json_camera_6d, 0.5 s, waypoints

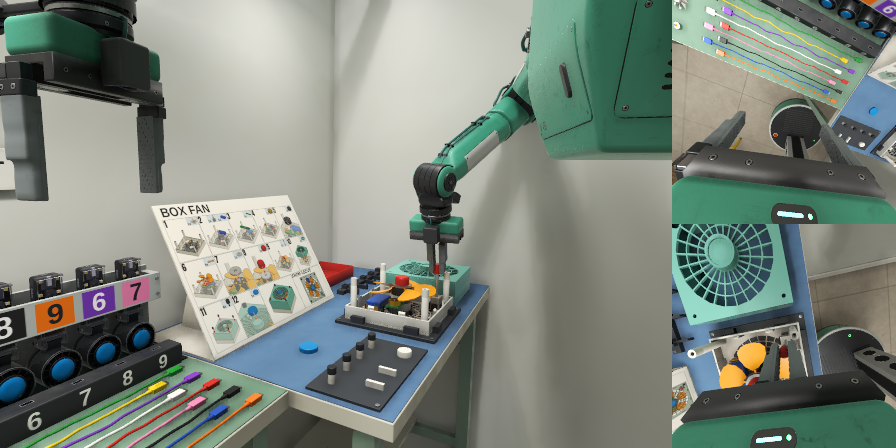R 237 100 960, 11 94 33, 86 8 -51, 12. L -204 -36 358, -1 99 13, 30 -12 95, 110. Base. Camera 336, 1 -99 -13
{"right": {"position": [0.237, 0.100, 0.960], "rotation": [0.499, -0.342, 0.796, 0.859, 0.076, -0.506], "gripper": 0.012}, "left": {"position": [-0.204, -0.036, 0.358], "rotation": [-0.955, -0.048, 0.292, 0.296, -0.121, 0.948], "gripper": 0.110}, "base": [0.000, 0.000, 0.000]}

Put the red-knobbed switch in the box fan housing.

{"right": {"position": [0.236, 0.101, 0.959], "rotation": [0.500, -0.334, 0.799, 0.859, 0.076, -0.506], "gripper": 0.023}, "left": {"position": [-0.204, -0.036, 0.357], "rotation": [-0.955, -0.047, 0.292, 0.296, -0.122, 0.947], "gripper": 0.110}, "base": [0.000, 0.000, 0.000]}
